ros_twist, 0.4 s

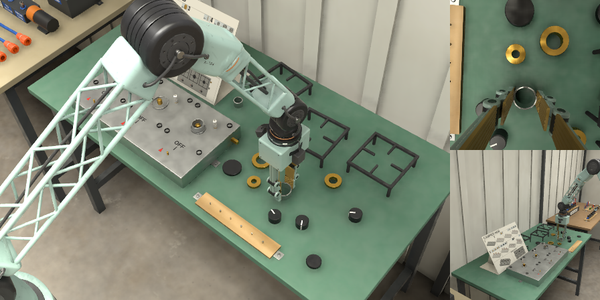R 810 -204 33, 0 0 -100, 100 -4 0, 48. Camera 22 -810 1435, 43 46 -78, 67 -74 -6

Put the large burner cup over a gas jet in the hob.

twist: {linear: {x: 0.000, y: 0.131, z: 0.112}, angular: {x: 0.02, y: 0.01, z: 0.06}}
gripper: {position: 0.039}
